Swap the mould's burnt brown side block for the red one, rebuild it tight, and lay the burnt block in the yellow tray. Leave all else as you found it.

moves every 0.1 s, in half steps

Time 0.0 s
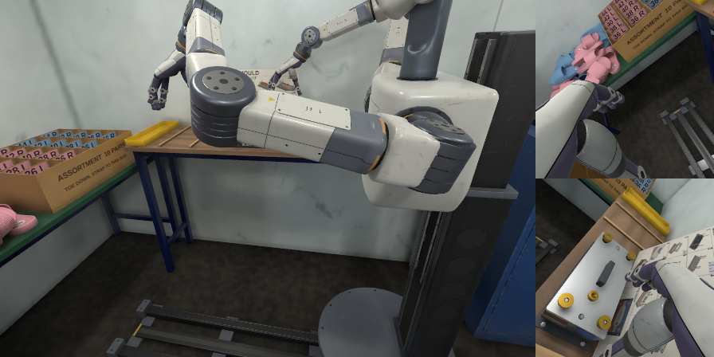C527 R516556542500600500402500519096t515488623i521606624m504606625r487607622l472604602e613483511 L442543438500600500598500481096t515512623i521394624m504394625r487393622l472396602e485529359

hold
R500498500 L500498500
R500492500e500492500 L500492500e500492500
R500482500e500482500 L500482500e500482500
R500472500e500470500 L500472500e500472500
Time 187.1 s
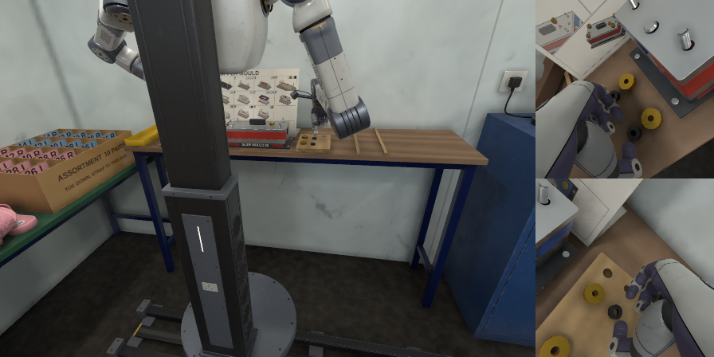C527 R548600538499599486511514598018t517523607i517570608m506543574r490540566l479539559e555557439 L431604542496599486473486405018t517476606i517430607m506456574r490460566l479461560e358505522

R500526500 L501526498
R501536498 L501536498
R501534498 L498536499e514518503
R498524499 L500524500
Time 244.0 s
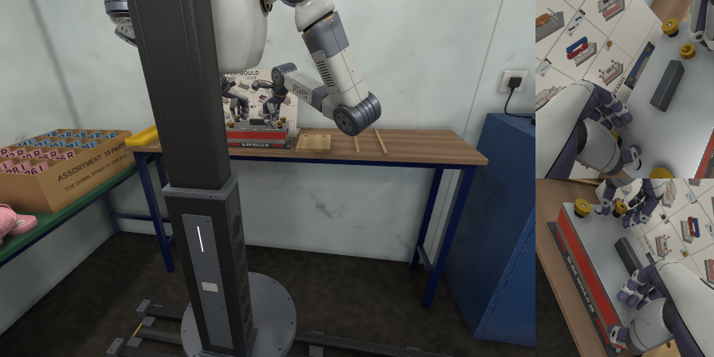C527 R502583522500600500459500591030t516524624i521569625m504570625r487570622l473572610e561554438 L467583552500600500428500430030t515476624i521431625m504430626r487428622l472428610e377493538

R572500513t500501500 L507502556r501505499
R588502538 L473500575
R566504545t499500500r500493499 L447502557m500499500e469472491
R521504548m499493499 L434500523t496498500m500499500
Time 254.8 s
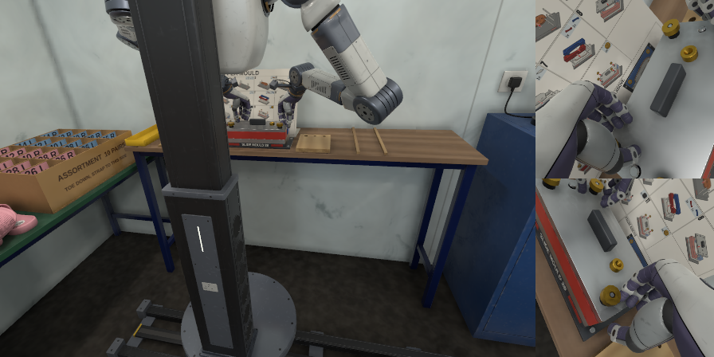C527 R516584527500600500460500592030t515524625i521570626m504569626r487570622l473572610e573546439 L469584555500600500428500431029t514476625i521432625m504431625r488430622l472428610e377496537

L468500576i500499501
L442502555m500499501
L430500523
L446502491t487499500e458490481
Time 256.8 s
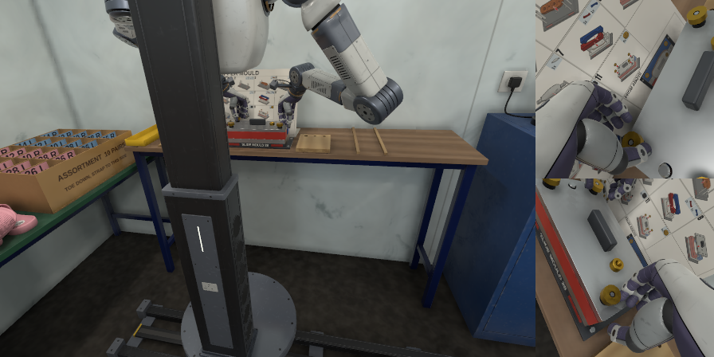C527 R516584527500600500460500592030t515524625i521570626m504569626r487570622l473572610e573546439 L465584562501600499428500430035t527481625i521431625m504431625r488431622l472428610e375494537

R494502506i501498500 Lt474492497
Lt478487496
Lt498495499
Lt510502502
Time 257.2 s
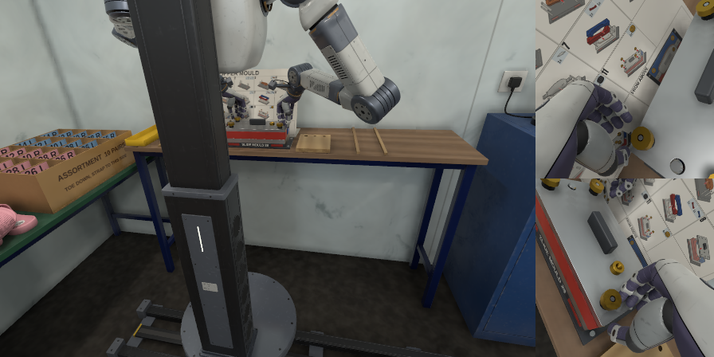C527 R515584528500600500460500592029t515524625i522569626m504569626r487570622l473572610e572546439 L462584565501600500428500430026t503472622i521431625m504431625r488431622l472428610e374493537

R500500500 L500498494t512504502
R484500520i500500499 L476498489t509503501
R466500535 L458500481t506502501e464492483
R441498517i499500500 L480502461t504501501
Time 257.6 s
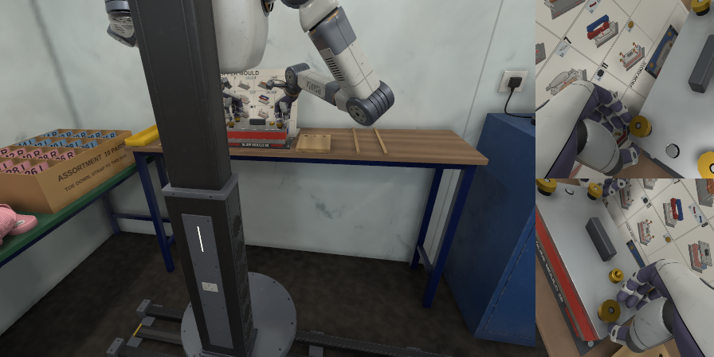C527 R511584532500600500460500592031t514522625i522569625m504569626r487570622l473572610e570548443 L458584562500600500428500431030t515476624i521431625m504431625r488431622l472428610e371492535

R425500483i499501501 L521500442
R428498446 L555500431
R450498433t511512500 L560500439i501507500
R506498455t503505500 L546502485m501506499e540508519
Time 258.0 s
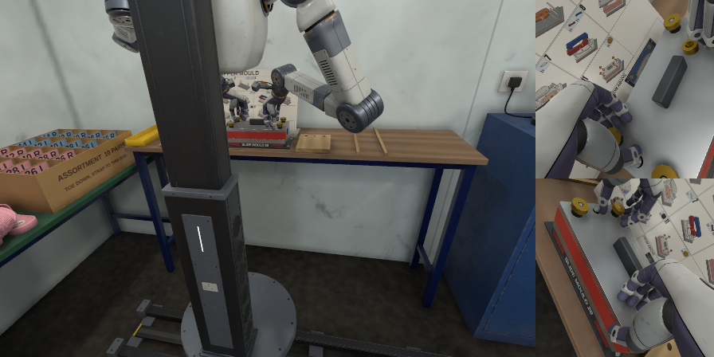C527 R500584523500600500460500591030t516524625i521570626m504569626r487570622l473572610e563553440 L467584552501600500428500431031t516476624i521431625m504429625r487427622l472428610e374497536

R553500494t500501500 L526500535t499500500i500501500
R582500527 L489500571
R582504545 L458502570
R553504553m499496499r500494499 L437502539
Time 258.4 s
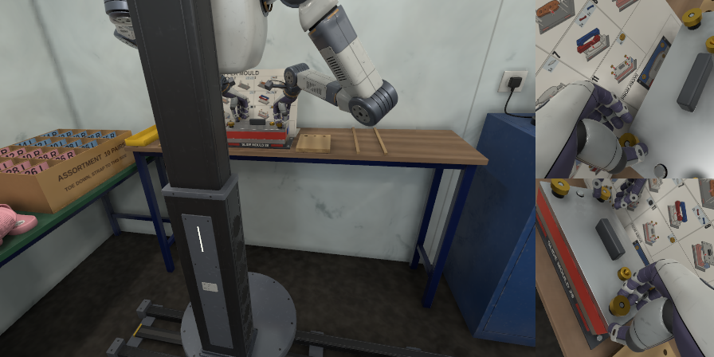C527 R513584528500600500459500591032t515525625i521573626m504571626r487570622l473572610e571548439 L464584562501600499428500431032t527478625i521431625m504431625r488431622l472428610e375494537

R498502546i500496499m499497499r500499500 L437500509t494498500
R446500519i500498499 L474500473t490495499e473500486
R423500485r500501500 L517502442t497498499
R427498448 L551502431i500501500
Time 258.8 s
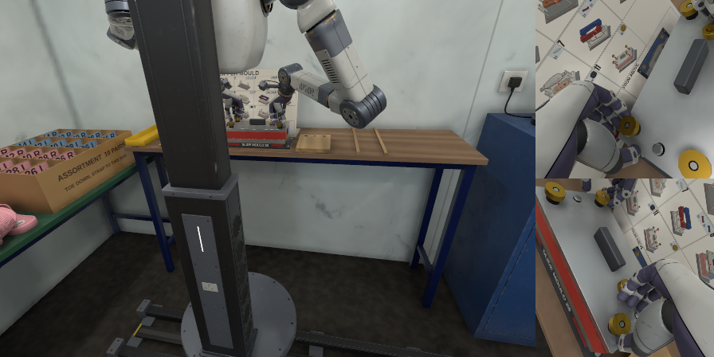C527 R505585530501600500460501591039t502515624i521569625m503569625r487570622l473572610e566551444 L461584558500600500428500430033t514475624i521426626m503429626r488431622l472428610e370494534

R445498429t512509500 L561500437t500501500i500507499
R502498454t508508499 L547500481
R551500493t503502500 L524500534i500501500e532488518
R581500529t501499500 L489500571i500499500
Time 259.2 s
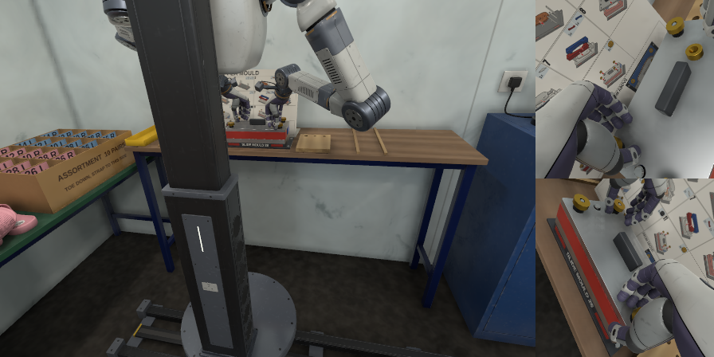C527 R505584523500600501459499591029t516525624i521569625m504570626r488576623l473572610e566551438 L468584557501600500428500431030t514476624i521431625m504431625r488430622l472428610e377497537

R587504547r499495499 L460502570
R552504551r500494499 L440502538
R499500544r500499500 L435500508t494497500
R444498520 L472498471t491494499
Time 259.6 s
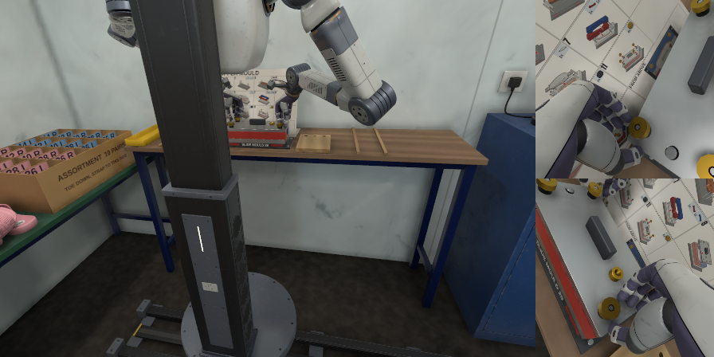C527 R512584532500600500460500591030t515524624i521569625m503569625r488569622l473572610e571548443 L458584562500600500428500430031t517477625i521431625m504431625r488431622l472428610e371493535

R422500487 L517502442
R427500448 L552502432t499499500e526526510
R449498430t514511501 L561500437i501507499
R506498455t506507500 L547498481
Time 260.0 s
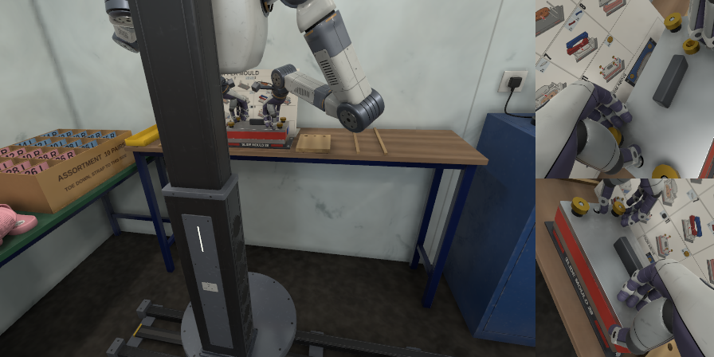C527 R500584523500600500460500591030t515524624i521569625m503569625r488570622l473572610e564553441 L467584552501600500428500431030t515475624i521431625m504430626r487427622l472428610e373497536

R551498495t501502500 L525500530500498500500i500501500m501503499
R556500529 L490500552500486500500
R543504545t499499500 L463502538498476499500
R523502532m500498499r499495499 L465502515500480500500
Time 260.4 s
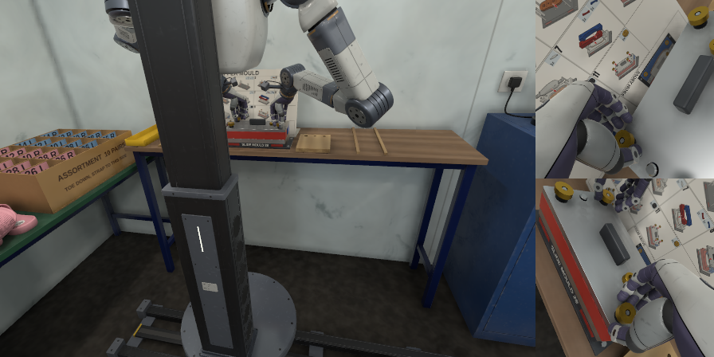C527 R509585528500600500460500591029t515525624i521569625m504570625r488570622l473572610e569549441 L464584560501600499436500423030t516476625i521431625m504431625r488431622l472428610e374498536

R505498510r500499500
hold
Rt500506500i500495500m500494500r500494500l500495500 Lt500494500i500505500m500505500r500506500l500506500
Rt500503500i500498500m500499500r500495500 Lt500497499i500502500m499500500r500505500
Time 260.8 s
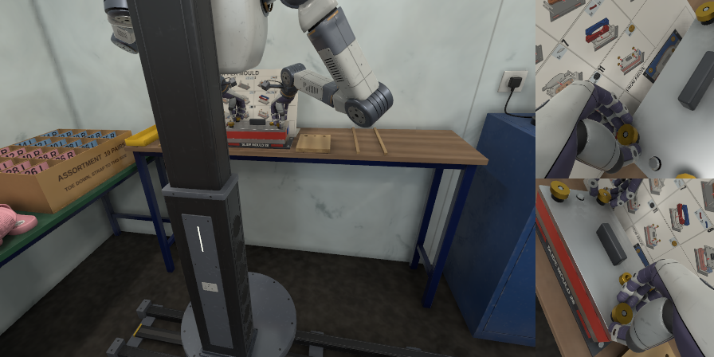C527 R509584528500600500460500592025t515526625i521567625m504567625r487566622l473569610e569549442 L463584560501600500437501422025t515473625i521434625m504433625r488434622l472431610e373498535

Rt501511497i500495499m500498499r500495500l500495500 Lt501488497i500505499m500503499r500505500l500506500
Rt502520493i500492497m500497498 Lt499500500i500505500m500505500r500505500l500506500
Rt503527490i500488496m500494498 Lt500502500i500504500m500504500r500505500
L499500502t500499500i500499500m500499500r500502500l500501499
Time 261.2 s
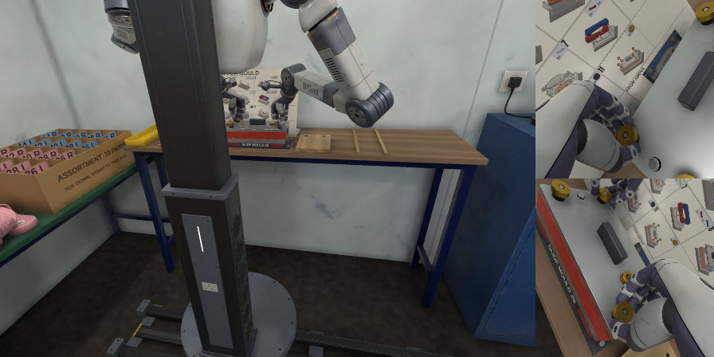C527 R509585528500600500460500592019t515530623i522564624m504565624r487563622l473566610e569549441 L463584560500600500437501422023t515474624i521437625m504435625r488440622l472438610e373498535

Ri499489497m500494499r500499500l500498500 Lt501485496i500504498m500501499
Lt502476493i500510497m500504498l500499500
R498498506500502500500t503525491 L499500502500502500500t503474490i499514495m500507497
R500498506500516500500m501495498 L501500504500516500500t502476491e502478507
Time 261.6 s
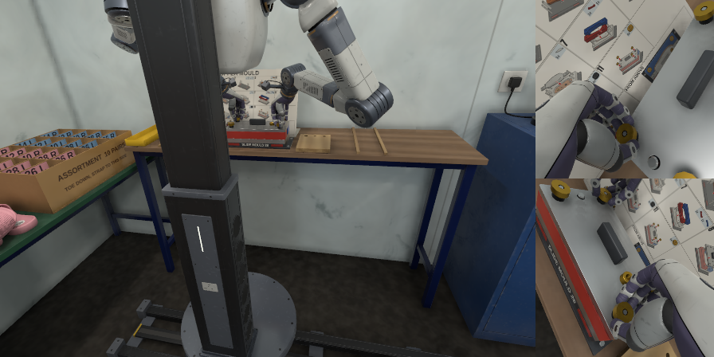C527 R509584528500600500461500592019t515530623i521564624m503565625r487562622l473564610e569549441 L463584559500600500436500423018t515469623i521437625m504435625r488439622l472437609e373498535

R500500506500530500500 L501500504500530500500t502475491i499515495m501509497r500501500l500502500
R500500506502540501500 L501500504500538500500
R500498506502542501500 L501500504498540499500
R500498506500542500500 L501500503498542499500
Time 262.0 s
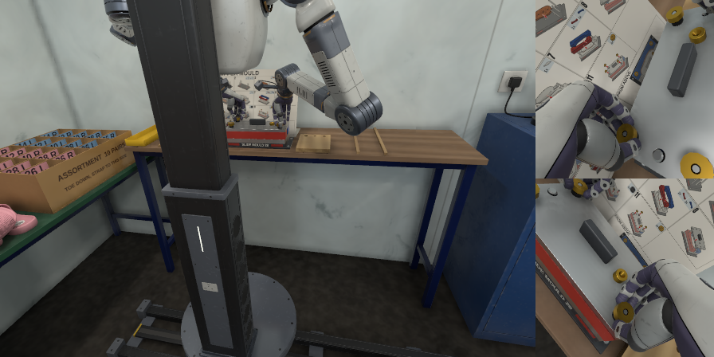C527 R509584528500600500485500599019t511530623i521564624m504565624r487562622l473564610e562554438 L463584559501600500419500442017t519469624i521437625m504436625r488440622l472439609e373492537

R500500506500542500500t508525491i499489496m500494498e451522495 L501500503500542500500
R500500506501542498500 L501500503500542500500t497476491
R501498504501542498500 L501500503500542500500
R501498504500538500500t511525491 L501500503500538500500t494477491
